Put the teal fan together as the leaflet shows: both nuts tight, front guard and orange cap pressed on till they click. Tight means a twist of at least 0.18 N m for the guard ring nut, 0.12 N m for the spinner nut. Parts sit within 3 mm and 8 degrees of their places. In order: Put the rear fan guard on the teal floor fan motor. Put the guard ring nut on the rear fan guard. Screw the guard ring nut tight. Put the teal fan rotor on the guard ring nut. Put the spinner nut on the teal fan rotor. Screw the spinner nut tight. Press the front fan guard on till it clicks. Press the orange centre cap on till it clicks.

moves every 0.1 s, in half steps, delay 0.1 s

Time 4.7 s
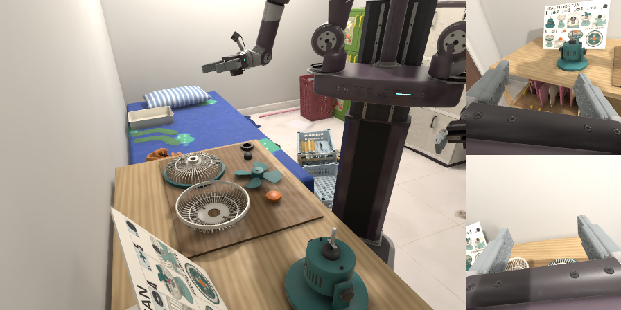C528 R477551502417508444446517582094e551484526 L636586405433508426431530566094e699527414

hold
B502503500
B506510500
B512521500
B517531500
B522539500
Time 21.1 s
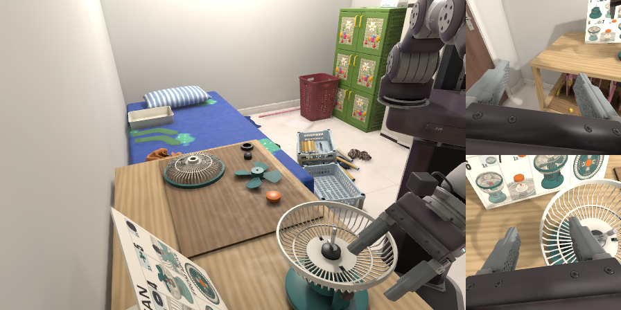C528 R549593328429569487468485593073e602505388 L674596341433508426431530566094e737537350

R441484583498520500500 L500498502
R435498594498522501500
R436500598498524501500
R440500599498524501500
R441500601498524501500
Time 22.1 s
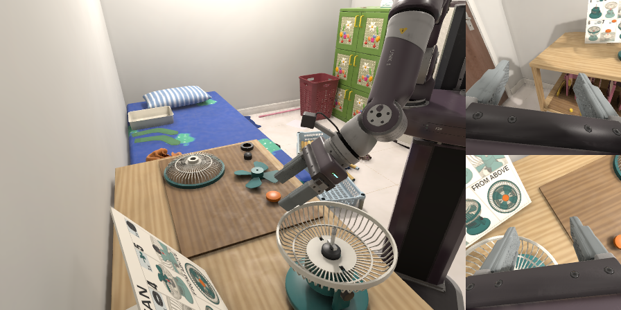C528 R519590377428568512506489599073e587497408 L674596341433508426431530566094e736537350

R464506611498524501500
R466508611500524502500
R468508610500524502500
R473508613498524501500
R477510614498524500500
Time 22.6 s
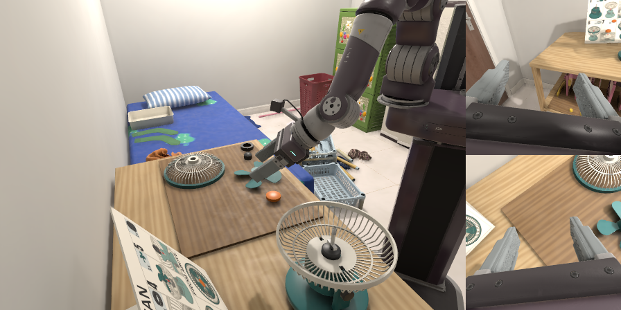C528 R510591403431568524525491596073e581496417 L674596341433508426431530566094e736536350

R481512615500524500500
R486512614500522502500
R488512612498522501500
R492514613498524501500
R496516614498524501500
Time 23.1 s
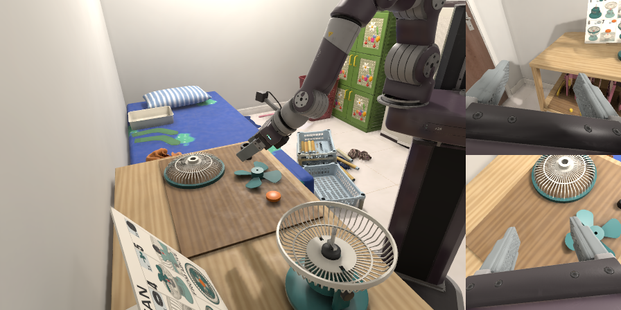C528 R505595433437568536544494589073e576497429 L674596341433508426431530566094e736536350

R498518615498524501500
R500520613500524502500
R502520612500522502500
R507522611498522500500
R511524611498524501500
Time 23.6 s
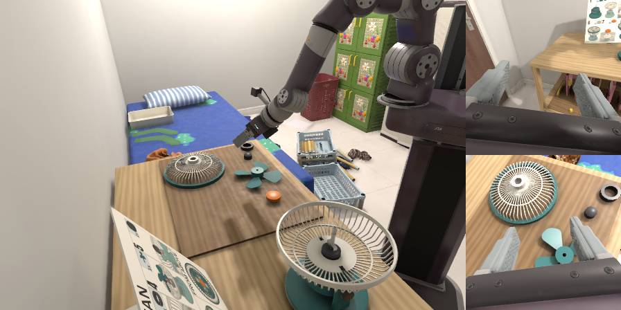C528 R505601466446569548564497577073e571501445 L673596341433508426431530566094e736536350

R513530610500524502500
R516532608500524502500
R518536605498522500500
R519540603498522501500
R520546599500522502500
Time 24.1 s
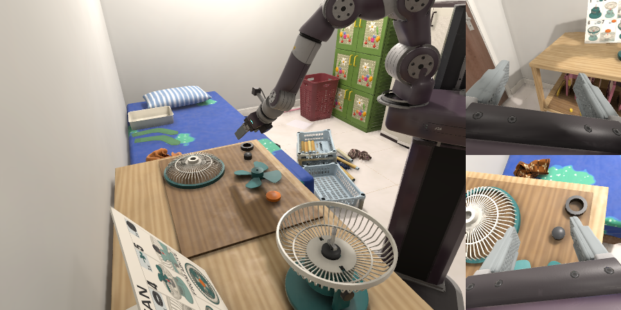C528 R508610495457570557579499562073e567510459 L673595341433508426431530566094e736536350

R522550591500522502500
R518544570500518500500
R512532544500512500500
R507516522
hold
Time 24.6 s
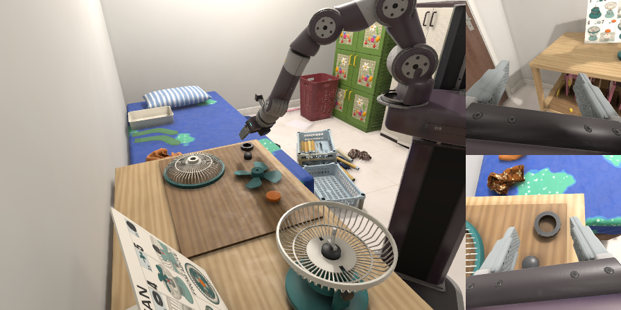C528 R512621513466571562587500549073e564519468 L673595341433508426431530566094e736536350

hold
R500498500500502500500
R500498500
hold
hold
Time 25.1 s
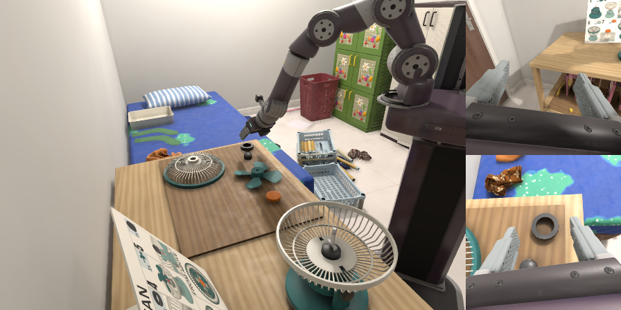C528 R512621514466571562588500548073e564519468 L673595341433508426431530566094e736537350

hold
R502500499
R505500497
hold
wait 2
R491514512
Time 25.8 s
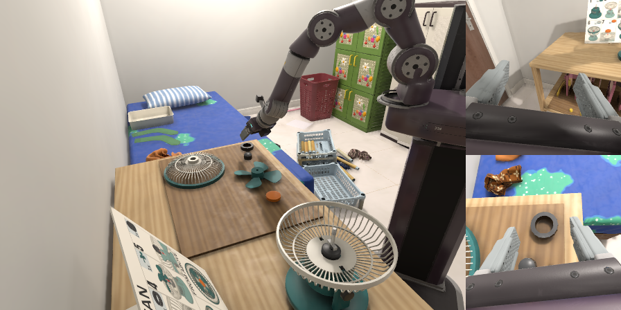C528 R513621513466571562588500548073e564519468 L673595341433508426431530566094e736537350

R484530525
R480544532
R478548534500498502500
R486548523
R493538511
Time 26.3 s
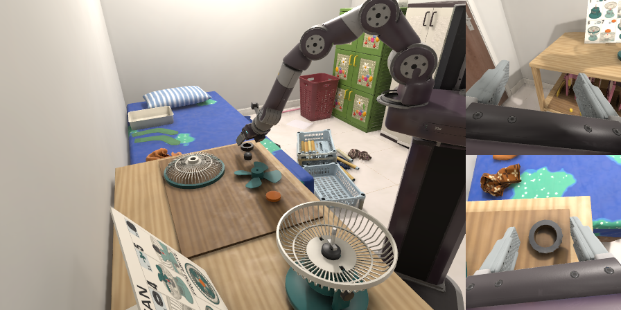C528 R508632521466571562588500548073e561529472 L673595341433508426431530566094e736536350

R500520502
hold
hold
hold
hold
R500500500500500500460
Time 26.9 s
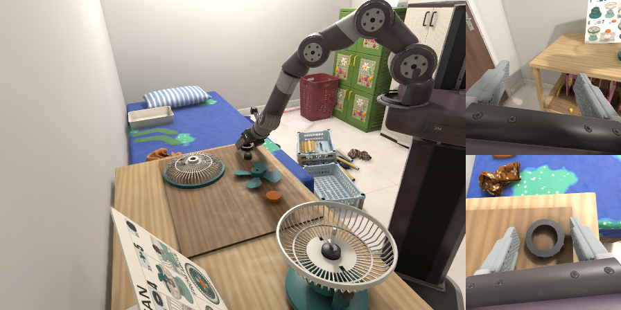C528 R508636521465571562587500549073e560534473 L673595341433508426431530566094e736537350

R500500500500500500460
R502498500500500500460
R502498499502500500490
R502498499502500500490
R500498500500500500490
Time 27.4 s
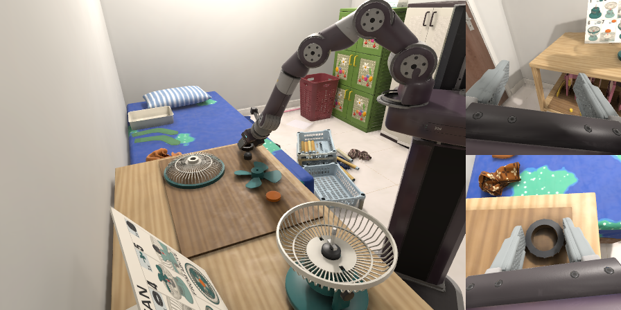C528 R508636521465570562587500549055e560535473 L673595341433508426431530566094e736537350

R500498500
hold
hold
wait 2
R502474499
R501448496500498500500
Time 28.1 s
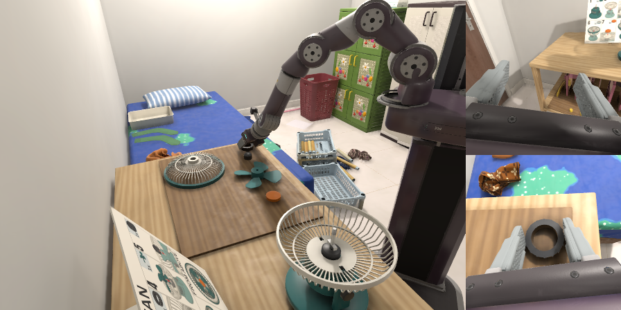C528 R508635521465570562587500549055e560535473 L673595341433508426431530566094e736537350

R500422492500490500500
R499406487500484500500
R496396481500482500500
R494396472500480500500
R491400459500480498500
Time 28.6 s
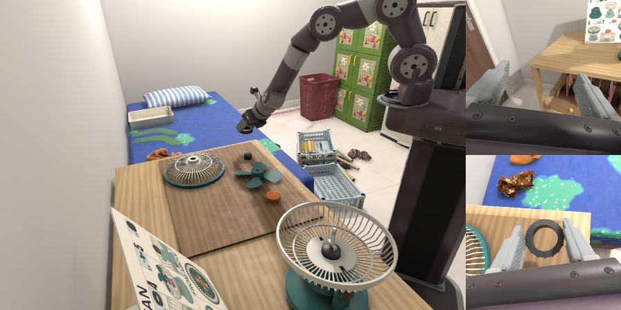C528 R506612518457570557581501559055e566516471 L674595341433508426431530566094e736537350

R488408446500480498500
R485420431500478500500
R486430419498478500500
R487442408499478498500
R487454400500478500500
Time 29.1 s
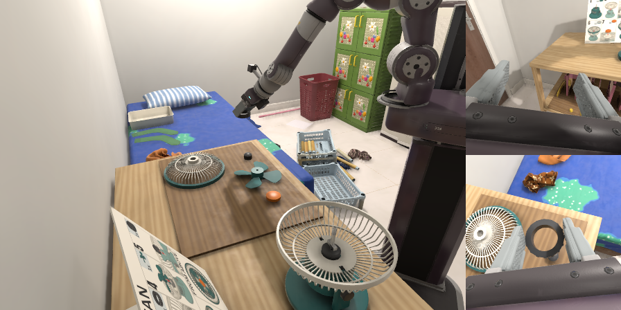C528 R503590500447570548567500574055e576497462 L674595341433508426431530566094e736537350

R490466395500478500500
R493474391498478500500
R495482390498478500500
R499486389498478500500
R504492388500478500500
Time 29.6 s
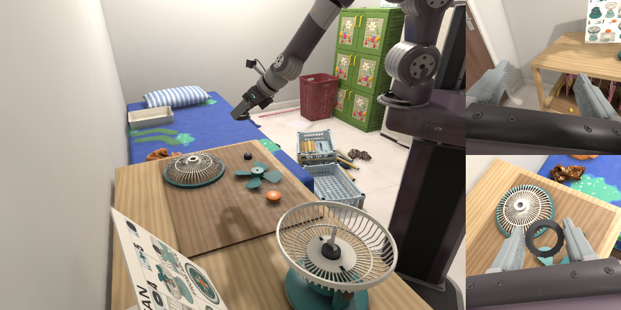C528 R501583471439570537552500586055e581489451 L674595341433508426431530566094e736537350

R506494388500478500500
R508498387498478500500
R512500390498478500500
R518502389498478500500
R522504390498478500500
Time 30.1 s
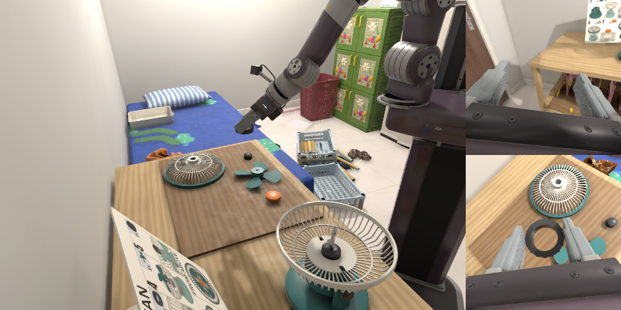C528 R504582441433570525534500594055e584487441 L674596341433508426431530566094e736537350

R524504391498478500500
R526506391498478500500
R532508392498476500500
R535508393500476500500
R537508394500478500500
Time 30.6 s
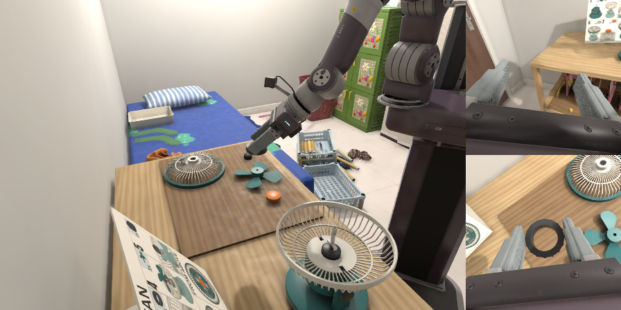C528 R511584412429570511515500599055e587488430 L674596341433508426431530566094e736537350

R541508395498478500500
R545510398498478500500
R546508400498478500500
R550508401498478500500
R554508402498476500500
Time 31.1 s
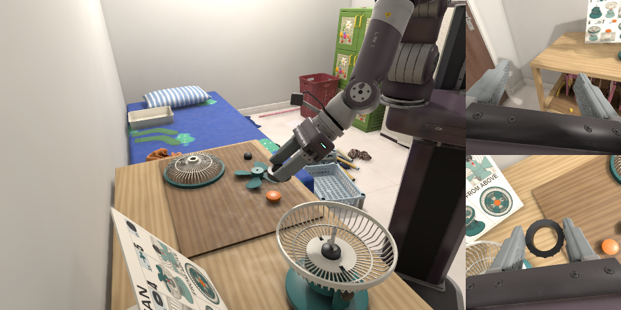C528 R522586385428570497496500600055e591490419 L674596341433508426431530566094e736537350

R556508402498476500500
R557510405500478498500
R557508407500478498500
R556508410498478500500
R545506431498482500500
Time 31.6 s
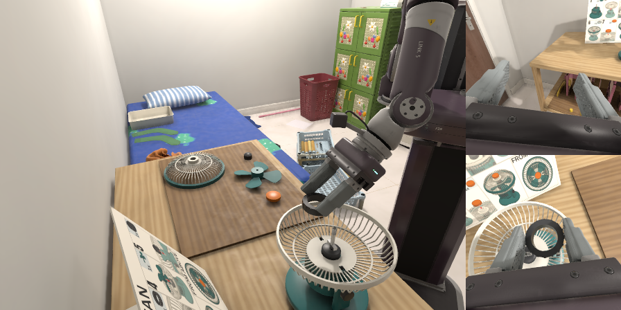C528 R537589359431570484476499597055e596493408 L674596341433508426431530566094e736537350

R529504454498488500500
R516500477
hold
hold
hold
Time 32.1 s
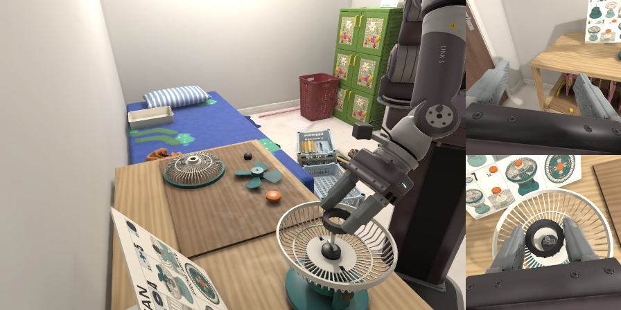C528 R543590350432570478469500595055e599495403 L674596341433508426431530566094e736537350

hold
hold
R499498504
R497498505
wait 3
R500520502
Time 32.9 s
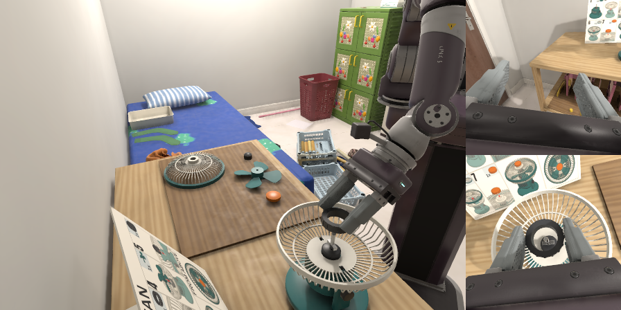C528 R542590350432570478469500595055e599495404 L674596341433508426431530566094e736537350

R498542501
R498552501500498500500
R498552500
R500544502
R501534502
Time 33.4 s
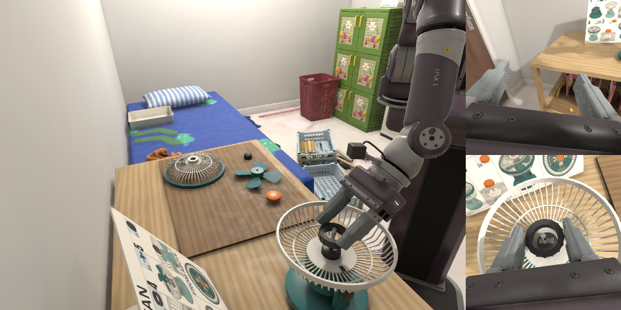C528 R542602350432570478469500595055e597505399 L674596341433508426431530566094e736536350

R501522502
R501514502
R501508502
R500506502
hold
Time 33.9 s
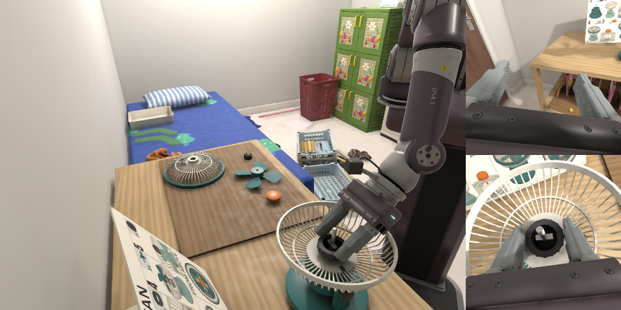C528 R542607350432570478469500595055e596508398 L674596341433508426431530566094e736536350

hold
hold
R500502502500500500517
hold
R500500502
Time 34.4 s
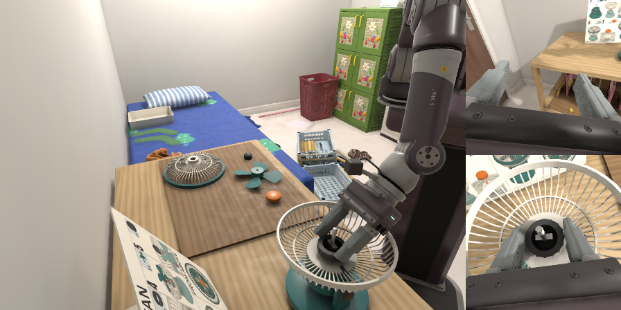C528 R542607350432570478469500595072e596508398 L674596341433508426431530566094e736537350

hold
R499496504500502500500
R497494505508508502500
R494492507516514502500
R496494507522512493500
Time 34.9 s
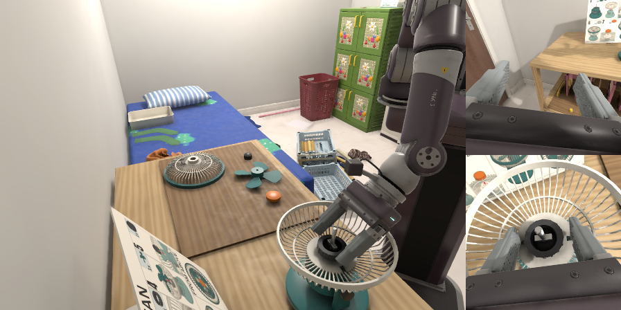C528 R542607351431570481471497596072e596508397 L674596341433508426431530566094e736537350

R501496506525506481500
R503498507523500473500
R503500505519496470500
R501502504516492469500
R503502505514488468500
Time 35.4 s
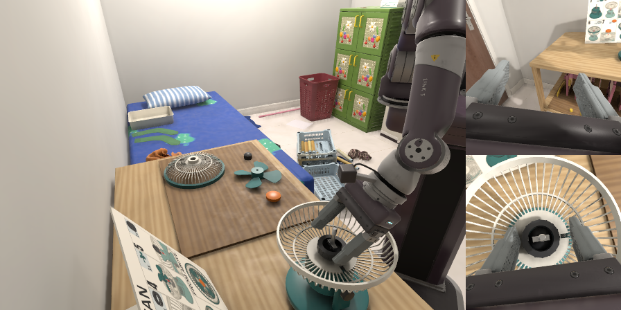C528 R542607352447585501472481594072e591503392 L674596341433508426431530566094e737537350

R503502503510486467500
R503502503508486467500
R503502503506484466500
R505502503502482466500
R506502501500482467500
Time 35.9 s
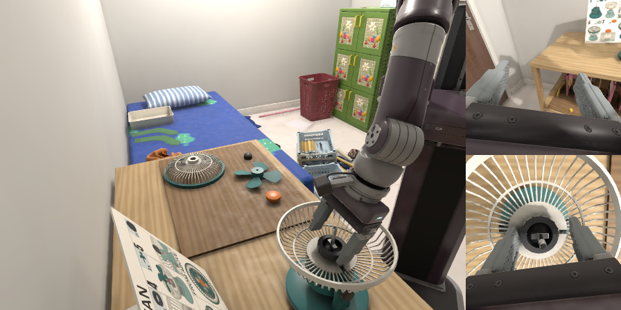C528 R543607352472596503456484588072e584502392 L674596341433508426431530566094e737537350

R506502501500484467500
R504502501498486473500
R504502501497490479500
R503500503499494487500
R501498502
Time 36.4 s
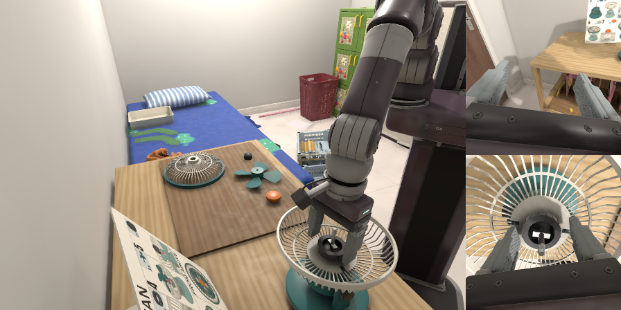C528 R545608351498600500442499581072e577505394 L674596341433508426431530566094e737537350

hold
hold
hold
R502498500500500500460
R502498499500500500460
R502498500500500502460
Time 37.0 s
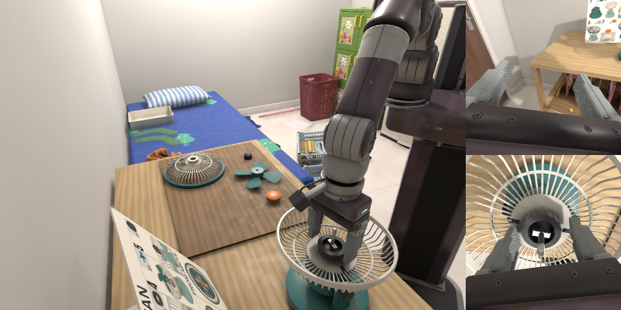C528 R545608351500600500441500581063e576506394 L674596341433508426431530566094e737537350

R500498502500500502490
R500500502500508500490
R500500502500550500490
R500502502500592500500
R500502502498612500500
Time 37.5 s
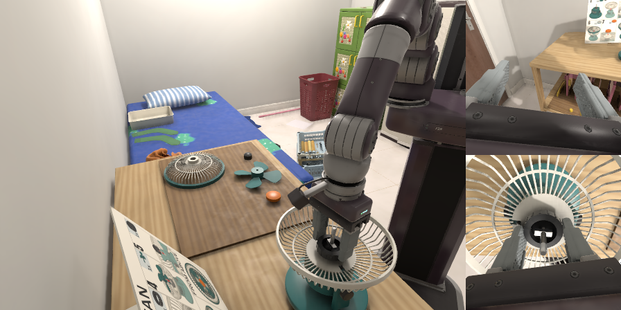C528 R545608351500600500464500593053e576506394 L674596341433508426431530566094e737537350

R500504502498616500500
R500504502498616500500
R500504502496614499500
R500504502496614499500
R500504502496616501500
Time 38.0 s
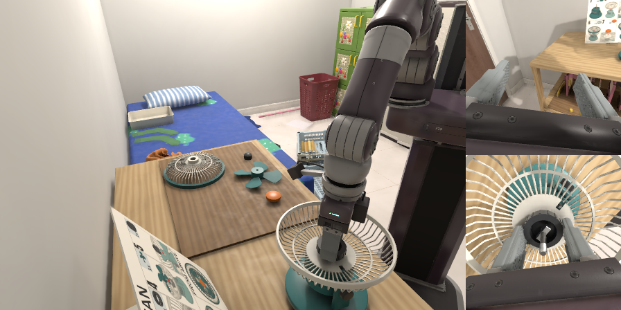C528 R545608351500600501557499582053e576506394 L674596341433508426431530566094e737537350

R501504502496616501500
R501504502496616501500
R501504502496616501500
R501504502498616501500
R501504502498616501500
